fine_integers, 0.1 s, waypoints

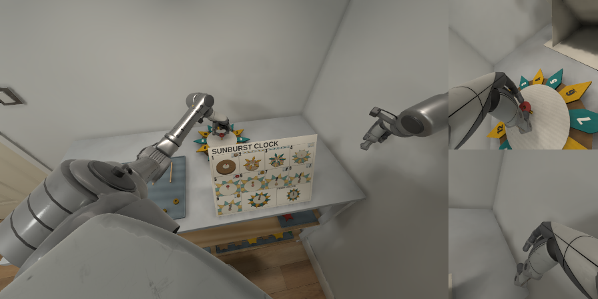R 761 -130 1111, 1 14 -99, 99 -10 0, 17, tips 16 28 122, 18 74 124, 7 47 80, -11 44 72. L 652 440 927, -2 -2 -100, -70 71 0, 10, tips 17 -33 123, 18 -71 123, 6 -48 73, -11 -45 65. Base. Head 35 48. Camera 121 46 1548, 54 38 -75, 57 -82 0
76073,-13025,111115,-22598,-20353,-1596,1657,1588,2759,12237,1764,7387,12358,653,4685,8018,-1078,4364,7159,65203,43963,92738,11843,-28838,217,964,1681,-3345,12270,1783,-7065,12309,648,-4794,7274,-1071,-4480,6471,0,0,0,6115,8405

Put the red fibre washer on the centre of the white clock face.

76041,-13005,111127,-22454,-20506,-1611,1609,1607,2823,12249,1733,7315,12346,641,4740,8004,-1078,4293,7135,65228,44017,91137,11851,-28843,210,0,1591,-3734,12128,1791,-6692,12157,651,-4727,7142,-1071,-4485,6515,-8,13,-10,6131,8407
